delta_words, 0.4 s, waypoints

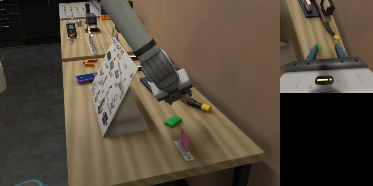R 119 400 781, 36 71 61, 90 -44 -2, 57. Base. Camera 1220, -1 44 90, 100 2 0

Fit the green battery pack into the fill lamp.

R left 12 down 15 near 20 tipaway 10 cw 15 tipleft 7 B500500500
